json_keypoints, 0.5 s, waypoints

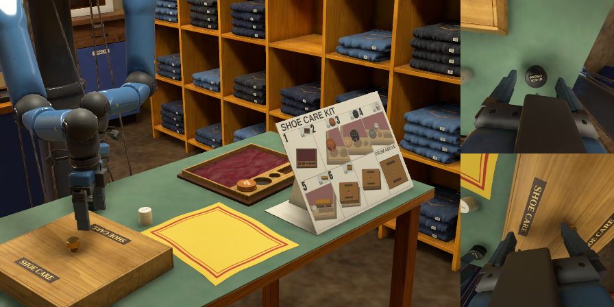R 539 -240 113, 0 0 -100, 66 -75 0, 94. L 292 -119 73, 2 -20 -98, -100 -9 -1, 82. Base. Camera 1750 -800 767, -72 59 -37, 64 77 -3
{"right": {"points": [538.3, -239.9, 232.9, 500.9, -196.9, 112.9, 576.5, -282.3, 112.9]}, "left": {"points": [289.0, -95.1, 190.3, 241.1, -123.5, 72.4, 342.5, -114.2, 73.0]}, "base": [0.0, 0.0, 0.000]}

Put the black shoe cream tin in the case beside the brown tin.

{"right": {"points": [538.4, -239.9, 232.9, 501.0, -196.9, 112.9, 576.6, -282.2, 112.9]}, "left": {"points": [289.0, -92.7, 150.0, 241.1, -121.2, 32.2, 342.5, -111.8, 32.7]}, "base": [-0.1, 0.0, 0.000]}
